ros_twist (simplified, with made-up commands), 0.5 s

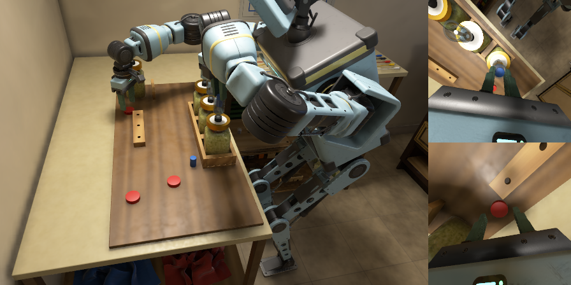R 666 -244 55, 0 1 -100, 51 86 1, 57. L 379 67 260, -14 -8 -99, -50 87 0, 20. Base. Camera 595 833 735, -20 -74 -64, -97 22 5

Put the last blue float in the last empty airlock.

right_twist: {linear: {x: 0.000, y: 0.000, z: 0.000}, angular: {x: 0.00, y: 0.00, z: 0.00}}
right_gripper: {position: 0.057}
left_twist: {linear: {x: 0.000, y: 0.002, z: 0.000}, angular: {x: 0.00, y: 0.00, z: 0.00}}
left_gripper: {position: 0.035}
cmd_vel: {linear: {x: 0.000, y: 0.000}, angular: {z: 0.000}}
